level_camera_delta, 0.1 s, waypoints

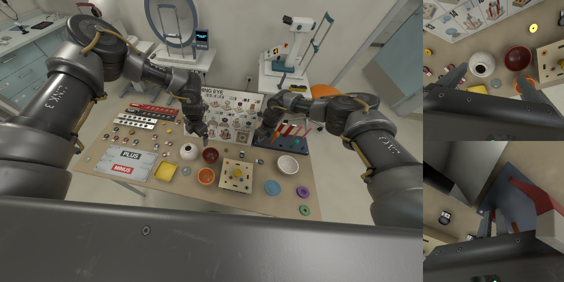R 289 689 459, 0 100 0, 82 0 57, 11. L -71 578 401, 0 100 1, 69 1 -72, 110. Base. Camera 1585, 0 84 55, 100 0 0

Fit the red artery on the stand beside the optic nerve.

R500499500500500500497 L500499500500500499500 B500500500
